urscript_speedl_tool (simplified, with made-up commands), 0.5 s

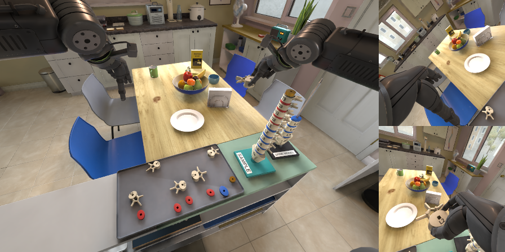R 218 250 491, -42 89 16, 35 0 94, 24, tips 12 14 105, 12 62 105, 6 38 52, -8 35 47, -18 35 42. L -189 229 398, 0 100 0, 14 0 -99, 81, tips 13 10 103, 18 -89 104, 3 -90 105, -11 -90 102, -24 -88 86. Base. Head -8 44. Camera 664, 0 70 72, 100 0 0

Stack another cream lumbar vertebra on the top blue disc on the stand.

right: speedl(in_tool([-0.194, 0.134, -0.165, -0.24, 0.01, 0.52]), a=5)
right: rq_move(229)
right: set_thumb([0.000, 0.000, 0.000])
right: set_index([0.000, 0.000, 0.000])
right: set_middle([0.000, 0.000, 0.000])
right: set_ring([0.000, 0.000, 0.000])
right: set_little([0.000, 0.000, 0.000])
left: speedl(in_tool([0.001, 0.000, 0.000, 0.00, 0.00, 0.00]), a=5)
left: rq_move(0)
left: set_thumb([0.000, 0.000, 0.000])
left: set_index([0.000, 0.000, 0.000])
left: set_middle([0.000, 0.000, 0.000])
left: set_ring([0.000, 0.000, 0.000])
left: set_little([0.000, 0.000, 0.000])
set_base([0.000, 0.000, 0.000])
set_head([0.00, 0.00])
